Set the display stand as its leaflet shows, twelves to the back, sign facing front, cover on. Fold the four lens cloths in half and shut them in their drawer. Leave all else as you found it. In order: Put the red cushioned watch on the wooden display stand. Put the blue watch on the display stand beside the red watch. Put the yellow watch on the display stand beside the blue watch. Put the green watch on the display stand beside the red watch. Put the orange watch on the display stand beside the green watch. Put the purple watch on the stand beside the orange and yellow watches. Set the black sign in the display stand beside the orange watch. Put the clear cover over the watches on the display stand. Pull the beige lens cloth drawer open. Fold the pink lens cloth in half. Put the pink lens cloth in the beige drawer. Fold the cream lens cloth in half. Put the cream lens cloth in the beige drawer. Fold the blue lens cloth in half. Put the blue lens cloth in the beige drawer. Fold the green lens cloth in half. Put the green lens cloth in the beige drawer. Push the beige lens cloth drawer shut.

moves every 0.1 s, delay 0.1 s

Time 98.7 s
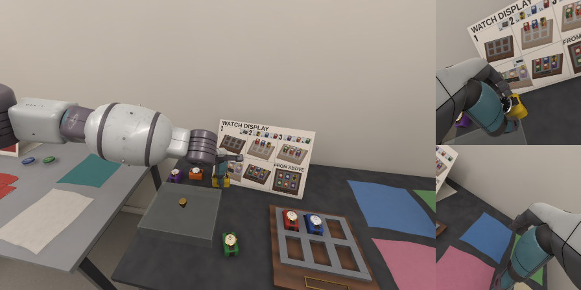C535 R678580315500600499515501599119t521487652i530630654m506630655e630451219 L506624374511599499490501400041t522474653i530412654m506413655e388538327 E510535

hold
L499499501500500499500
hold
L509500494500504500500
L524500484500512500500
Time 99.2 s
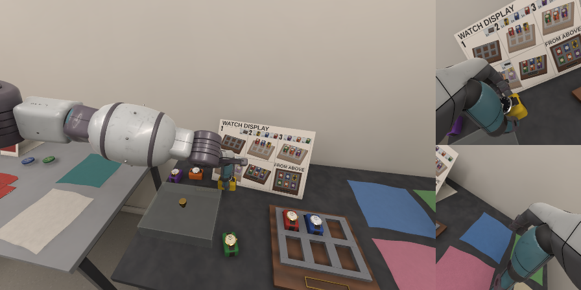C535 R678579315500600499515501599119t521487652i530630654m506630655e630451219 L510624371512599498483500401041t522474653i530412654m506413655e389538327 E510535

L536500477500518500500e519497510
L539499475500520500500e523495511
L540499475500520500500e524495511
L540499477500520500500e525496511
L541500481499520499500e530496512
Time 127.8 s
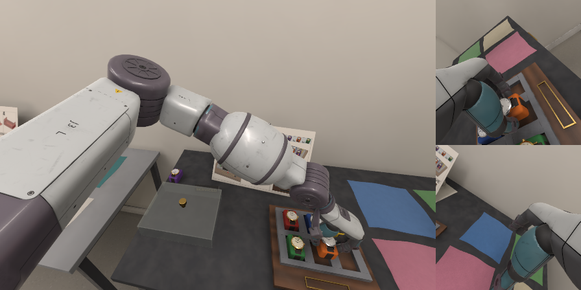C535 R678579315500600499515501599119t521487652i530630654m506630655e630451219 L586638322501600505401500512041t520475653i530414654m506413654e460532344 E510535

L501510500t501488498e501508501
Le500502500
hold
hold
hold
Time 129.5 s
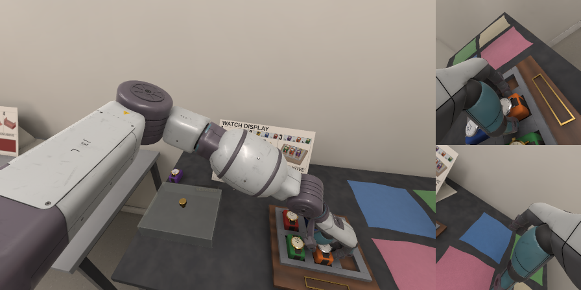C535 R678579315500600499515501599119t521487652i530630654m506630655e630451219 L586648322501600505401500513041t521475653i530414654m506413654e459545345 E510535

L500502500e500501500
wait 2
Lt501491499i499505499m500504499
Lt500497500i500502500m500501500
Lt500501500i501500500m500499500
Li500499500
Lt500501500i500499500m500499500
Li500499500m500499500
Lt500503500i500497500m500497500
Lt500505500i500492500m500493500
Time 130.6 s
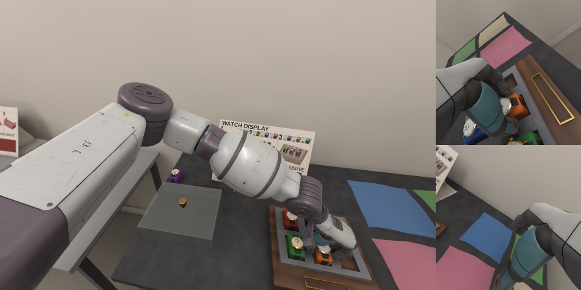C535 R678580315500600499515501599119t521487652i530630654m506630655e630452219 L586649322501600505401500513045t521478653i530412655m506412654e459546345 E510535

Lt500503500i500491500
Lt501500500i500492500
Lt500498500i500496500
Li500501500
Lt500499500i500503500
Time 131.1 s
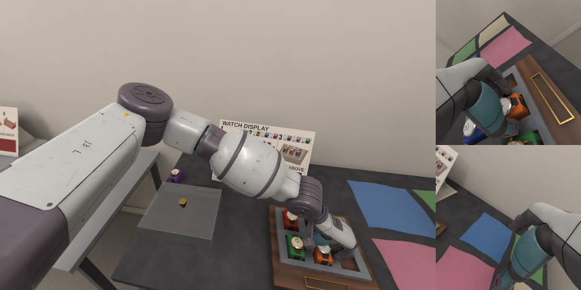C535 R678580315500600499515501599119t521487652i530630654m506630655e630452219 L586649322501600505401500513056t521480653i530402655m506405655e459546345 E510535

hold
hold
L500498500
L500494500
L500486500
L500479500
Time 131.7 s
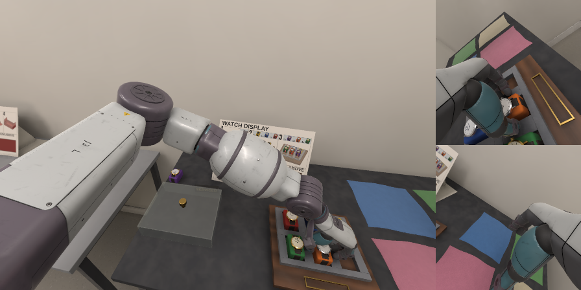C535 R678580315500600499515501599119t521487652i530630654m506630655e630452219 L586648322501600505401500513054t521479653i530405655m506405655e459546345 E510535

L500475500
L499475500500499500500e497480499
L494478503499496500500
L487481507499492500500t500501500i500499500m500499500
L476488511499487500500
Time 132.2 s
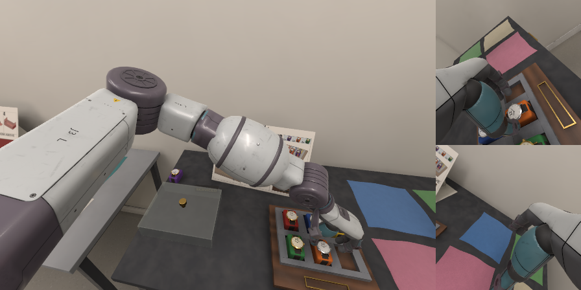C535 R678580315500600499515501599119t521487652i530630654m506630655e630452219 L585636323501600506401500511054t521479653i530405655m506405655e456537345 E510535

L467491514499483500500
L463494516499481499500e456507500
L463495516499480500500t500501500i500499500m500499500e458508498
L464495515499480500500e459509497
L465494515500480500500t500501500e462507495
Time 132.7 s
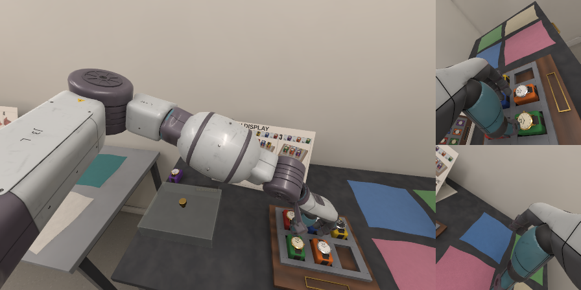C535 R678579315500600499515501599119t521487652i530630654m506630655e630452219 L569631329500600504402501481056t521480653i530404655m506404655e437539344 E510535

L464496515500480500500e463507494
L464494516499480501500t500501500i500499500m500499500
L463496516499481501500
L463495516499481500500t500502500i500499500m500499500
L463495516499480500500e469501491
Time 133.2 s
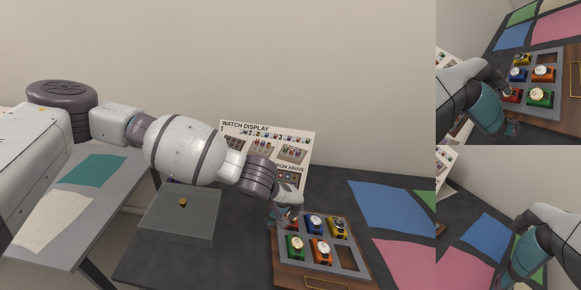C535 R678580315500600499515501599119t521487652i530630654m506630655e630452219 L550628336500600502415501448058t521481653i530403655m506402655e417543340 E510535

L464495516499480501500i500499500m500499500e473498491
L465495516500480501500e474498491
L465494517500480501500e474499490
L464497518499480501500e476501490
L465498520500480501500e478500490
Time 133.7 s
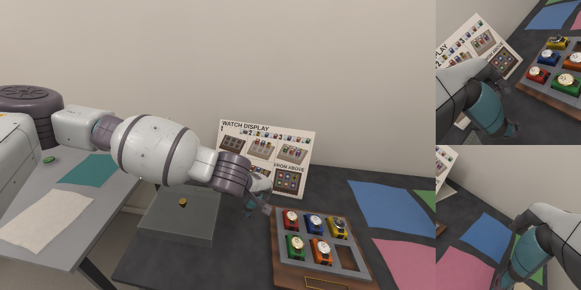C535 R678579315500600499515501599119t521487652i530630654m506630655e630452219 L530625344501600501439501421061t521483653i530402655m506401655e401544334 E510535

L466500522500480501500e481500491
L467499524500480501500e483500491
L467501524500480501500e484501492
L470500523500482501500e487500493
L480501514500489501500
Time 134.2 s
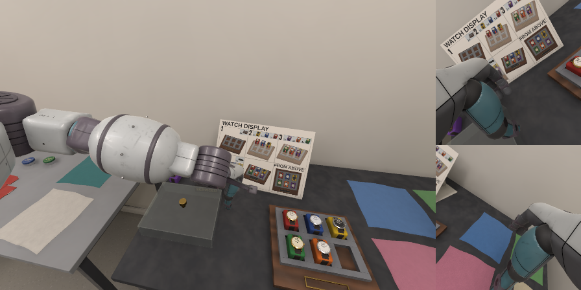C535 R678580315500600499515501599119t521487652i530630654m506630655e630452219 L512625355501600500472500404061t521483653i530402655m506401655e391545329 E510535

hold
hold
hold
hold
hold
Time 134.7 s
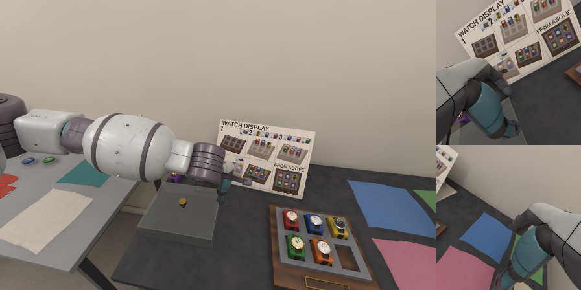C535 R678579315500600499515501599119t521487652i530630654m506630655e629451219 L507625358500600500481500402061t521483653i530402655m506401655e388545327 E510535

L486500510500491500500
L472500520500483500500
L465501525500480500500e488499492
L466500524500480500500
L467500524500480501500
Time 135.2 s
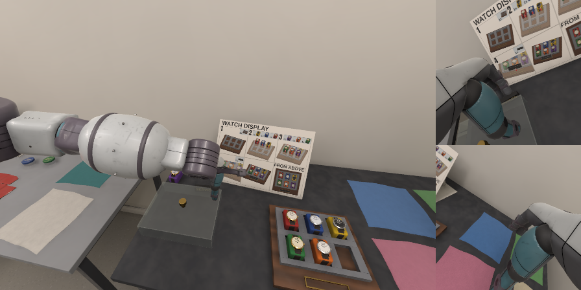C535 R678579315500600499515501599119t521487652i530630654m506630655e629451219 L497625364500600500500500400061t521483653i530402655m506401655e385545325 E510535

L467501523500480501500
L467500524500480501500e492500495
L466500524500480501500e493498495
L466500524500480501500e495499496
L467500524500480500500e494500496
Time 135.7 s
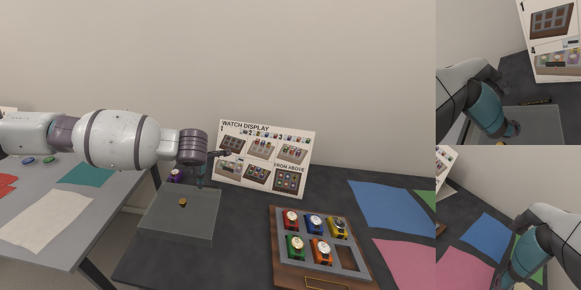C535 R678579315500600499515501599119t521487652i530630654m506630655e629451219 L479625376500600500535500406061t521483653i530402655m506401655e380546321 E510535

L467501524500480501500e496501498
L467500525501480501500e498501499
L468500524501480501500e500501500
L471502524500480501500e503502502
L478505524500480501500e509504506
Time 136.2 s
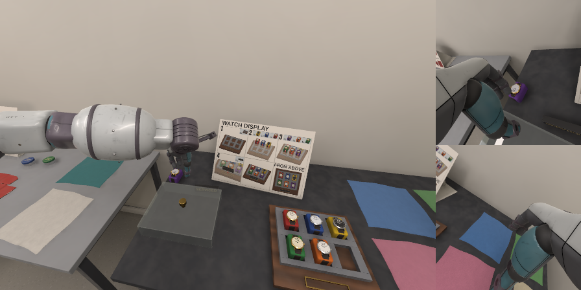C535 R678579315500600499515501599119t521487652i530630654m506630655e629451219 L461625388500600500566500425061t521483653i530402655m506401655e377546320 E510535

L484508525500480501500e514506510
L488511525500480501500e519508513
L490511525500480501500e519508513
L490510525501481500500e520508512
L490511524501481500500e519509511
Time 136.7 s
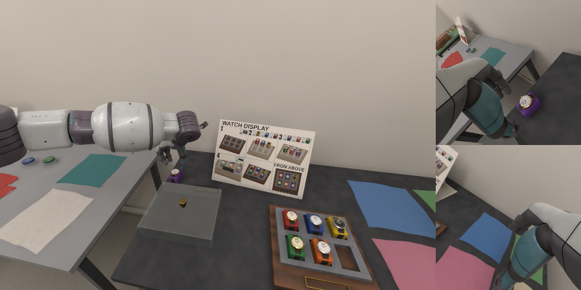C535 R678579315500600499515501599119t521487652i530630654m506630655e629451219 L452629400500600499589500454061t521483653i530402655m506401655e384549324 E510535

L491513520501484501500
L494519514500488501500
L496523508
L499524503500498500500
L499520500
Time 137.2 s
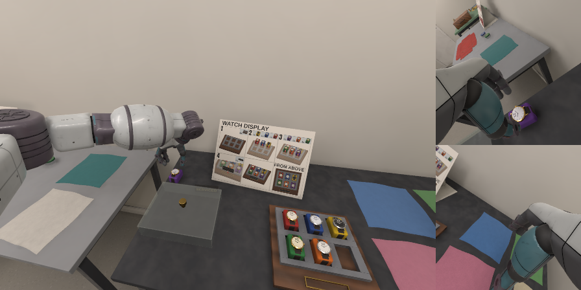C535 R678579315500600499515501599119t521487652i530630654m506630655e629451219 L448637409500600499597500477061t521483653i530402655m506401655e392555329 E510535

L500511500501500500500
hold
hold
hold
hold
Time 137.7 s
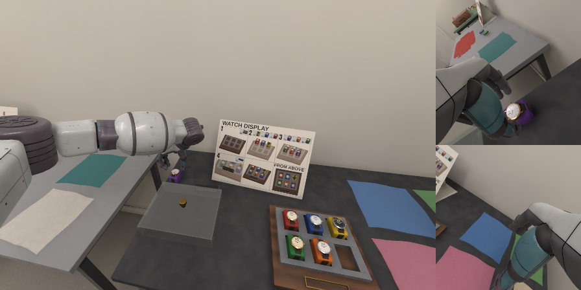C535 R678579315500600499515501599119t521487652i530630654m506630655e629451219 L447643409500600500597500478061t521483653i530402655m506401655e393558329 E510535

L500502500e501497501
L500505500
L500511499
L500518499
L499521500500501500500
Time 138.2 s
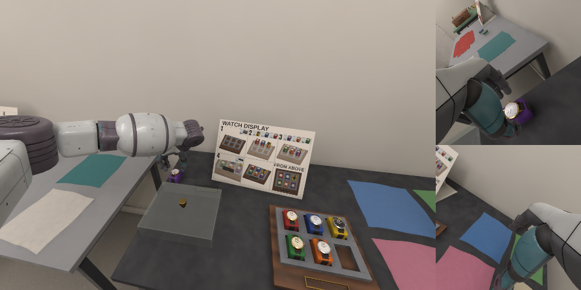C535 R678579315500600499515501599119t521487652i530630654m506630655e629451219 L447646409500600500597500478061t521483653i530402655m506401655e393558330 E510535

L499520500
L499514499
L500508499
L500502500
hold
